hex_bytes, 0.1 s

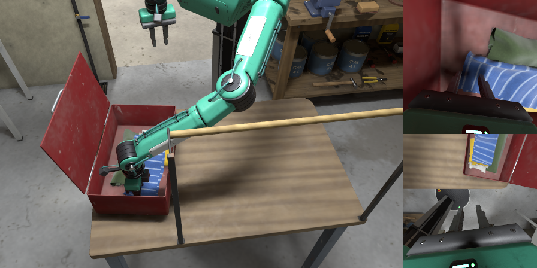R -145 726 1022, -1 100 0, -95 -1 -31, 30. L -219 1060 631, 0 100 3, 4 -3 100, 41. Base. Camera 1091, 0 77 64, 100 0 0

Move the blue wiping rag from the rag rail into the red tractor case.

800800800800800800BA28017FE8317F97FB7FFA07800800800
